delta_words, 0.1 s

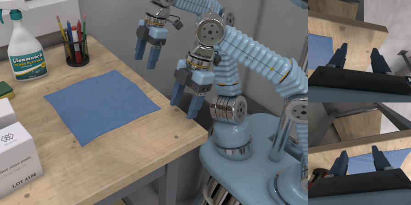R -27 573 945, -24 96 -17, 58 0 -81, 60. L 83 574 704, -23 96 -18, 59 -1 -81, 60. Camera 1529, 0 62 78, 100 -1 0

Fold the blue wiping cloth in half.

R left 33 away 4 tipnear 4 tipleft 6 close 12 L left 34 up 1 away 39 tipnear 4 tipleft 6 close 12
